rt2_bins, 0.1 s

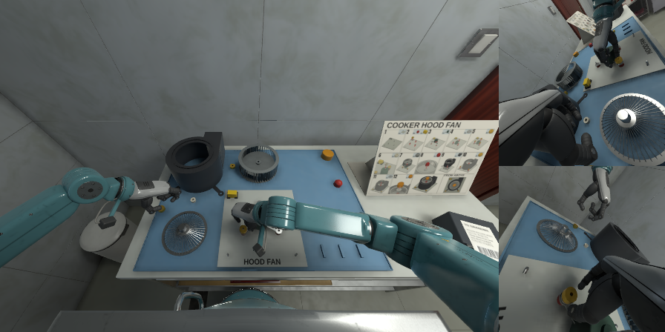R 357 18 848, 0 0 -100, 62 78 0, 19, tips 13 23 124, 15 70 125, 7 43 74. L 399 273 903, 0 0 -100, -63 78 0, 16, tips 17 -25 107, 17 -69 108, 6 -44 74. Base. Head 0 49. Camera 132 -1 1404, 66 0 -75, 0 -100 0

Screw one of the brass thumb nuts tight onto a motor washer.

0 123 132 127 128 128 128 208 128 128 128 128 128 128 128 128 128 128 128 128 128 128 128 212 128 128 128 128 128 128 128 128 128 128 128 128 128 128
